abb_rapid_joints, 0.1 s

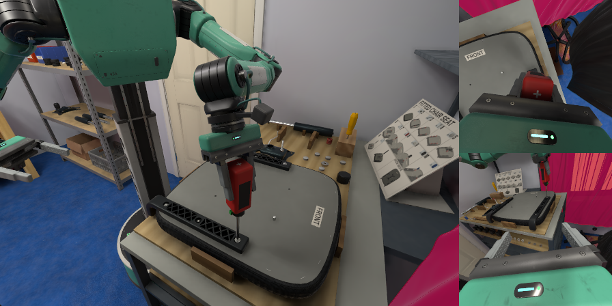R joints -56 30 27 129 -62 48 -89, 291 -318 228, 63 73 -26, 76 -65 -1, 110. L joints 65 13 -69 80 47 -86 52, 702 8 252, 34 -3 -94, -11 -99 -1, 42. Torso joints 806. Base. Camera 947 -195 523, -70 51 -51, 59 80 -1
T_ROB_R: MoveAbsJ [-56.2,30.3,27.4,129.2,-62.0,47.8,-88.8], vmax, fine, tool0;
T_ROB_R: g_MoveTo 110.0;
T_ROB_L: MoveAbsJ [64.6,13.4,-69.3,79.6,46.5,-86.3,52.4], vmax, fine, tool0;
T_ROB_L: g_MoveTo 42.0;
Set_torso [805.5];
Set_base [0.0,0.0,0.0];

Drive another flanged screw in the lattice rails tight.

T_ROB_R: MoveAbsJ [-56.1,30.4,27.4,129.2,-62.1,47.7,-88.6], vmax, fine, tool0;
T_ROB_L: MoveAbsJ [64.3,13.4,-69.4,79.3,46.5,-85.8,52.3], vmax, fine, tool0;
T_ROB_L: g_MoveTo 32.3;
Set_base [-0.2,0.0,0.0];
